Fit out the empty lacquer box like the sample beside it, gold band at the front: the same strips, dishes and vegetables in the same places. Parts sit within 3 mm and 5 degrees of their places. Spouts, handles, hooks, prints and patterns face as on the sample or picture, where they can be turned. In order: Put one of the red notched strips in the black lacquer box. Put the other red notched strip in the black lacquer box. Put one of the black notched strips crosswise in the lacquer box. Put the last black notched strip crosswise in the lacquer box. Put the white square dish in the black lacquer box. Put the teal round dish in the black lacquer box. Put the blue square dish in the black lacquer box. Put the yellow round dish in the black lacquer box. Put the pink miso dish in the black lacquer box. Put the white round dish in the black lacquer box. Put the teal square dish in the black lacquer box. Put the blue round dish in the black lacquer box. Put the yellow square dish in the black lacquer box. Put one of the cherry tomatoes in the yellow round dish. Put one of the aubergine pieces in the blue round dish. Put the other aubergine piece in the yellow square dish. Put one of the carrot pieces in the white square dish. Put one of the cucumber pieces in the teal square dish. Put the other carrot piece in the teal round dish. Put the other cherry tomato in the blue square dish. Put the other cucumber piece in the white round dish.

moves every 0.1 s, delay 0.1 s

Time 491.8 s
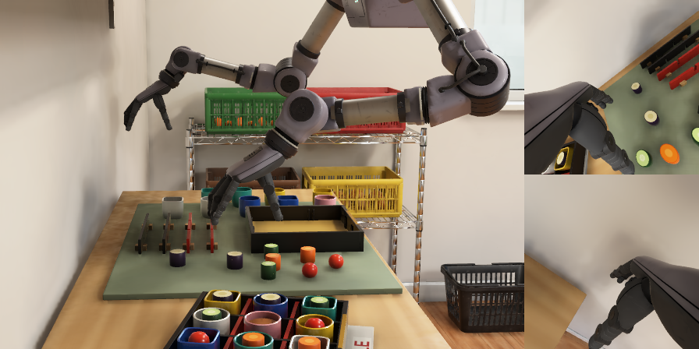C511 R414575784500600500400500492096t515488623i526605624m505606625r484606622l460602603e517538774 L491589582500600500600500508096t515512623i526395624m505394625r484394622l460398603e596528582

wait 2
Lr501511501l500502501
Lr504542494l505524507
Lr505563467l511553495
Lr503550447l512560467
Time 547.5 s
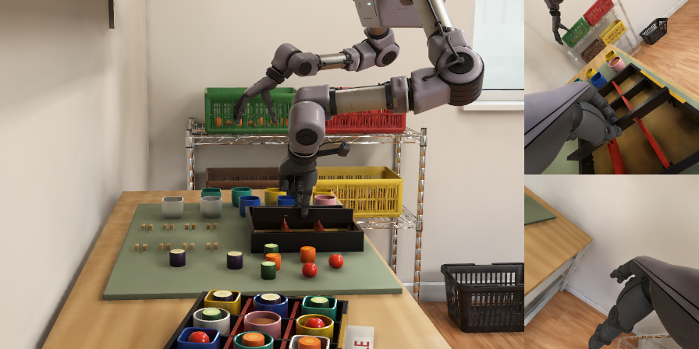C511 R492575827500600500400500492096t515488623i526605624m505606625r484606622l460602603e593521857 L521601643496600498506498400001t516463625i521447625m505446625r489460566l473462560e597528625

L499502500500500499500
hold
hold
hold
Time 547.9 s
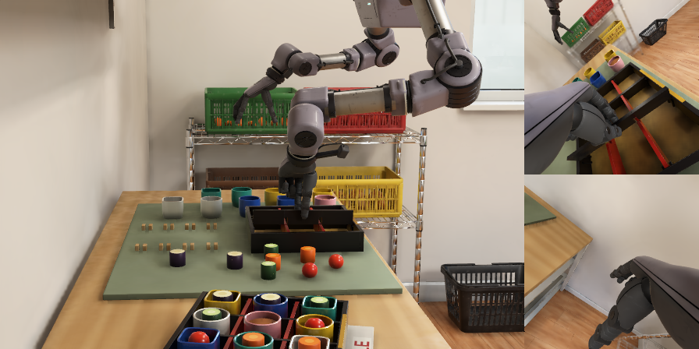C511 R492575827500600500400500492096t515488623i526605624m505606625r484606622l460602603e593521857 L521602643498600498506498400001t516463625i521447625m505446625r489460566l473462560e596529626

L500500500501500500500
L500501500
L500502499501500500500
L500503500
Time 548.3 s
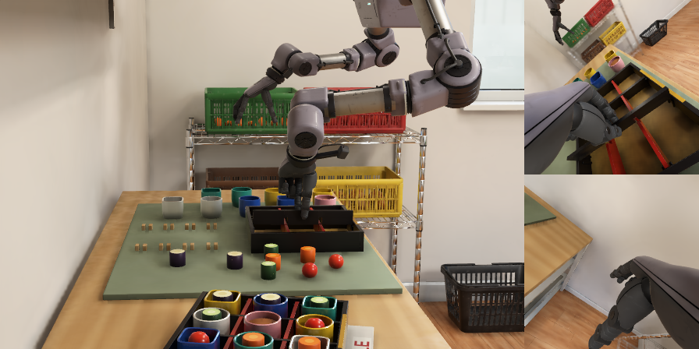C511 R492575827500600500400500492096t515488623i526605624m505606625r484606622l460602603e593521857 L521602643498600499506499400001t516463625i521447625m505446625r489460566l473462560e596529626

L500502500499500500500
L500501501497500500500
L500501501497500499500
L500502500499500498500
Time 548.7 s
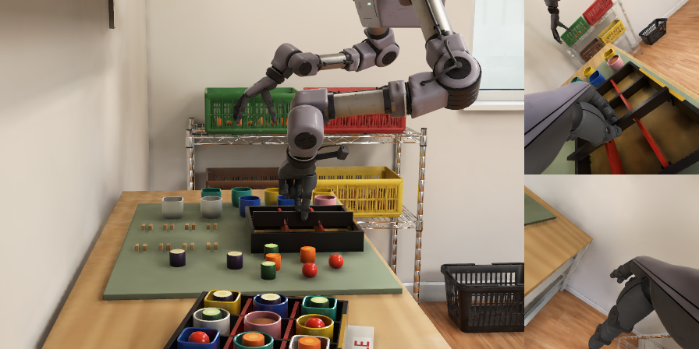C511 R492575827500600500400500492096t515488623i526605624m505606625r484606622l460602603e593521857 L521603643498600496506496400001t516463625i521447625m505446625r489460566l473462560e596530627

L499502500
hold
hold
hold
L501502500
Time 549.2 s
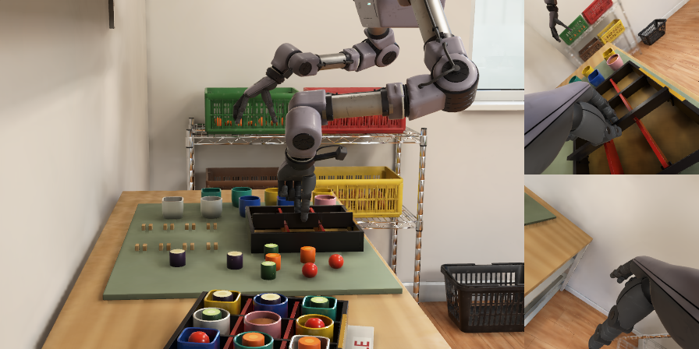C511 R492575827500600500400500492096t515488623i526605624m505606625r484606622l460602603e593521857 L521604643499600496506497400001t516463625i521447625m505446625r489460566l473462560e595531628

L501505500501500500500
L500506500
L499504500
L500503500
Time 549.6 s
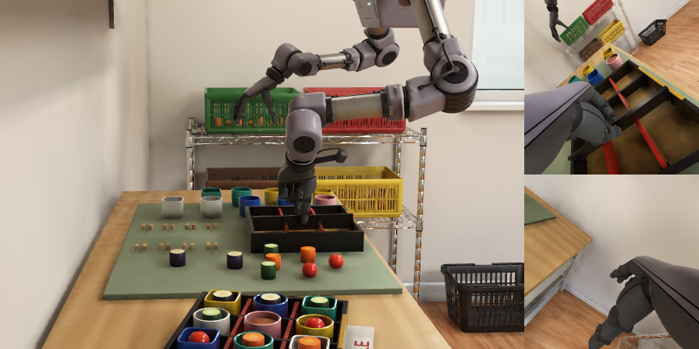C511 R492575827500600500400500492096t515488623i526605624m505606625r484606622l460602603e593521857 L521605643499600497506497400001t516463625i521447625m505446625r489460566l473462560e595532629

L500503500
L500502500
L500501500
hold
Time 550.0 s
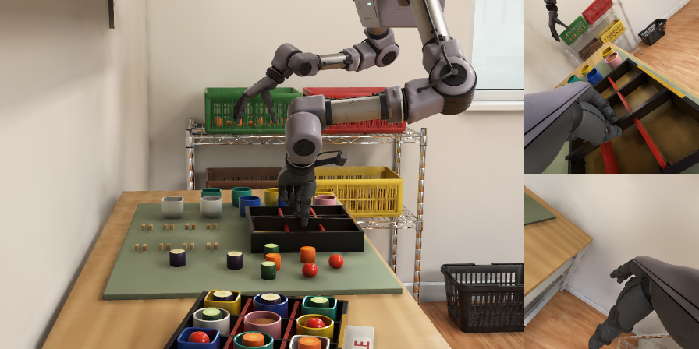C511 R492575827500600500400500492096t515488623i526605624m505606625r484606622l460602603e593521857 L521606643499600497506497400001t516463625i521447625m505447625r489460566l473462560e595533630

hold
L500498500
L500496500
hold
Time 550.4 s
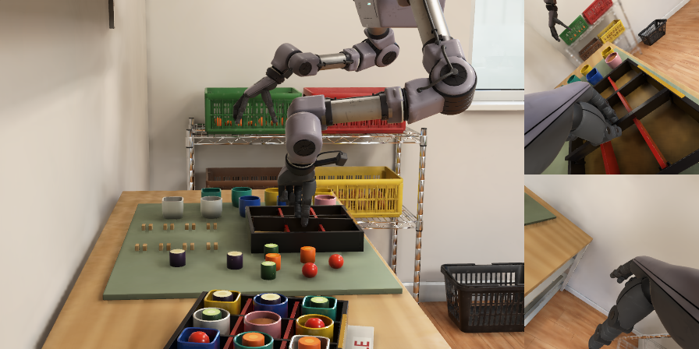C511 R492575827500600500400500492096t515488623i526605624m505606625r484606622l460602603e593521857 L521606643499600497506497400001t516463625i521447625m505446625r489460566l473462560e595532629

hold
hold
L500500499
hold
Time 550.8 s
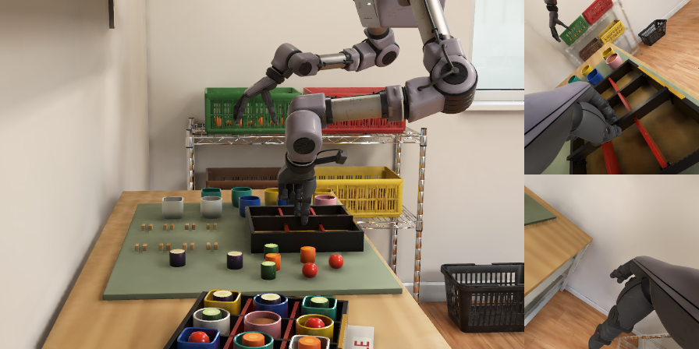C511 R492575827500600500400500492096t515488623i526605624m505606625r484606622l460602603e593521857 L521605643499600497506497400001t516463625i521447625m505446625r489460566l473462560e595532629

L500502499
L500503500
hold
hold
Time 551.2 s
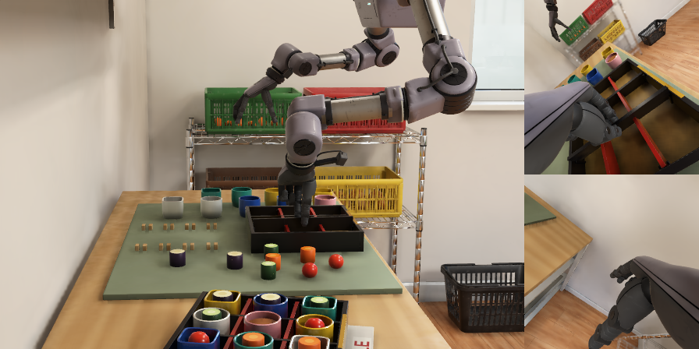C511 R492575827500600500400500492096t515488623i526605624m505606625r484606622l460602603e593521857 L521606642499600497506497400001t516463625i521447625m505446625r489460566l473462560e595533630

hold
L500498500
L500497500
L501497500
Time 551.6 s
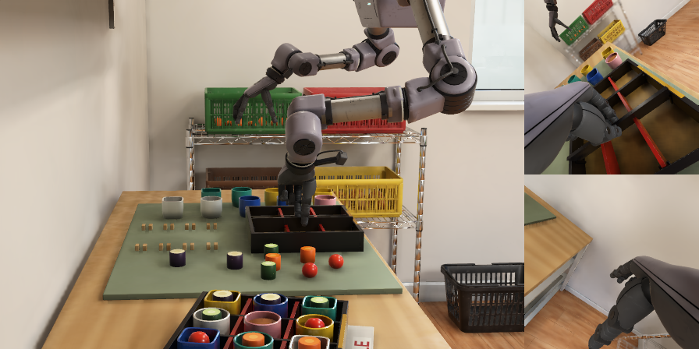C511 R492575827500600500400500492096t515488623i526605624m505606625r484606622l460602603e593521857 L521606642499600497506497400001t516463625i521447625m505446625r489460566l473462560e595532629

hold
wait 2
L499501500
L499502500
L500502500
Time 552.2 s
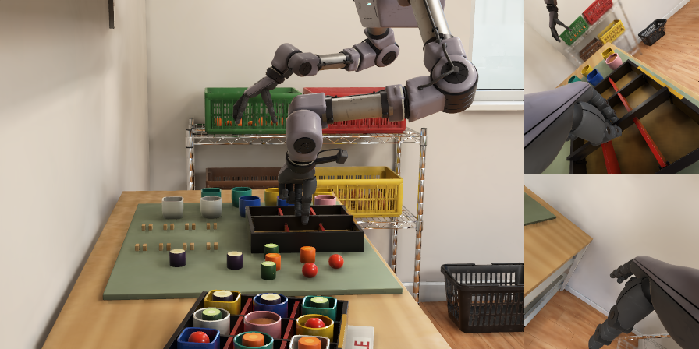C511 R492575827500600500400500492096t515488623i526605624m505606625r484606622l460602603e593521857 L521606642499600497506497400001t516463625i521447625m505446625r489460566l473462560e595532629

L500503500
hold
hold
hold
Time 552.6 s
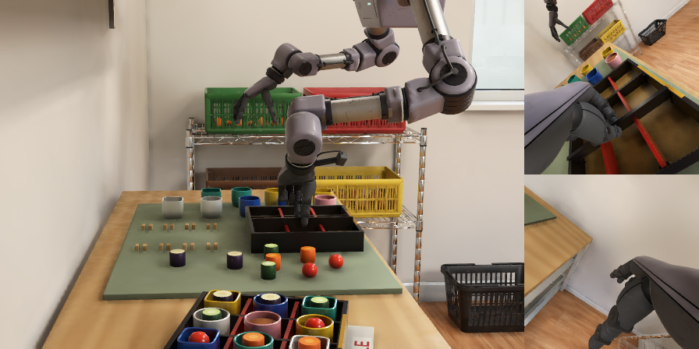C511 R492575827500600500400500492096t515488623i526605624m505606625r484606622l460602603e593521857 L521606643499600497506497400001t516463625i521447625m505446625r489460566l473462560e595533630

hold
L500498500
L500496500
hold
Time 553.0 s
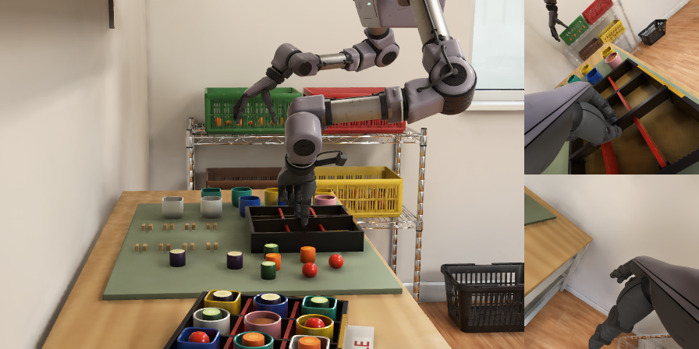C511 R492575827500600500400500492096t515488623i526605624m505606625r484606622l460602603e593521857 L521606643499600497506497400001t516463625i521447625m505446625r489460566l473462560e595532629

hold
hold
hold
L500501500
L500502500
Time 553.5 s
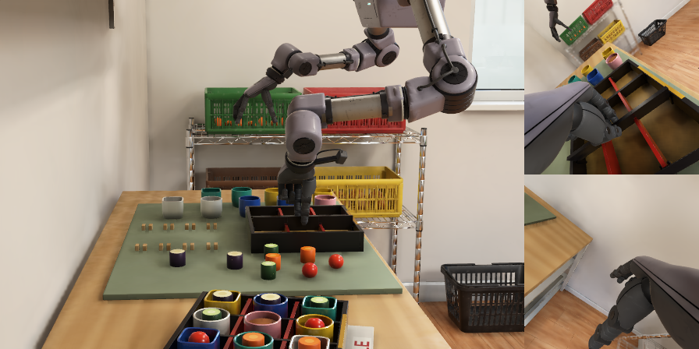C511 R492575827500600500400500492096t515488623i526605624m505606625r484606622l460602603e593521857 L521605642499600497506497400001t516463625i521447625m505446625r489460566l473462560e595532629

L500503500
hold
hold
hold
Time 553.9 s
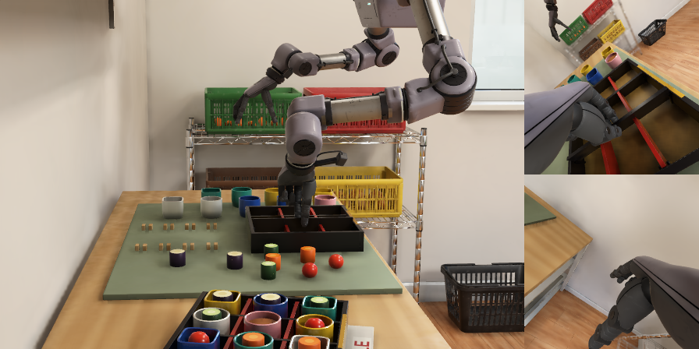C511 R492575827500600500400500492096t515488623i526605624m505606625r484606622l460602603e593521857 L521606643499600497506497400001t516463625i521447625m505446625r489460566l473462560e595533630

L500504500
L500509501
L500510501
L500507500
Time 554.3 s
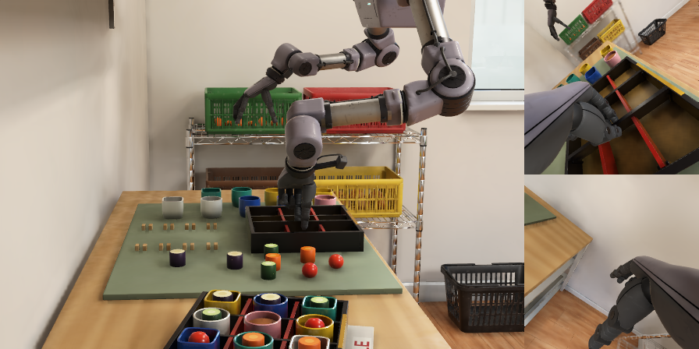C511 R492575827500600500400500492096t515488623i526605624m505606625r484606622l460602603e593521857 L521609643499600497506498400001t516463625i521447625m505447625r489460566l473462560e594535632

hold
L500501500
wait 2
Lt500498499i500501499m500499500
L500499500500499500500t500499500i500501500m500499500
Lt501500500i500501500
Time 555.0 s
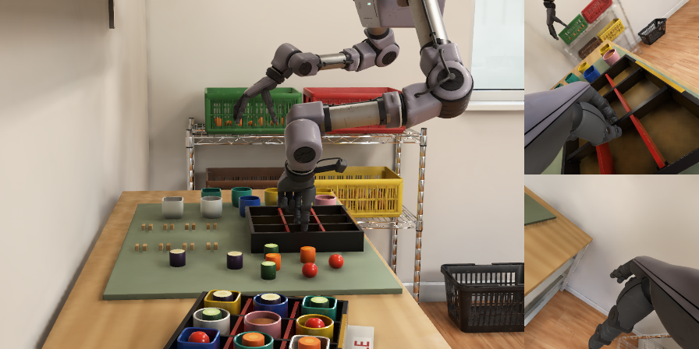C511 R492575827500600500400500492096t515488623i526605624m505606625r484606622l460602603e593521857 L521610643499600497506497400003t516464625i521446625m505446625r489460566l473462560e594535632

Lt501500500i500500499
Lt500500499i500499500
L500498500t500501500m500499500
L500490500t500503500i500497500m500497500
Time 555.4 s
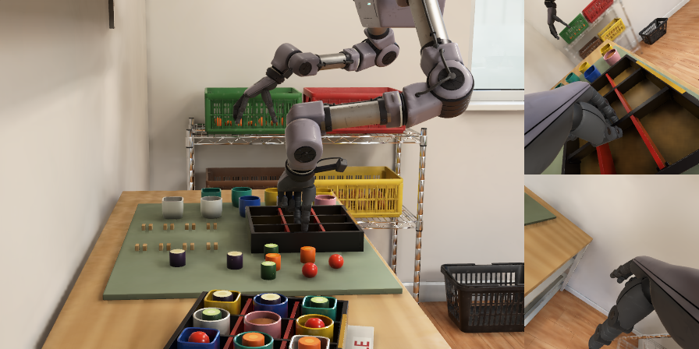C511 R492575827500600500400500492096t515488623i526605624m505606625r484606622l460602603e593521857 L521610643499600497506497400005t517465625i521445625m505445625r489460566l473462560e594535632

L500480500t499506500i501493500m500493500
L500468499t499505499i501492500m500492500
L500462499
L500466500
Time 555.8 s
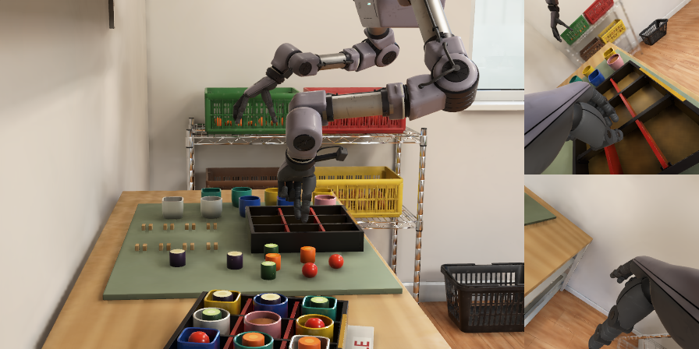C511 R492575827500600500400500492096t515488623i526605624m505606625r484606622l460602603e593520857 L521600643499600497506497400017t516470625i522438625m505438625r489460566l473462560e596526623

L500476501t499500500
L500488501
hold
hold
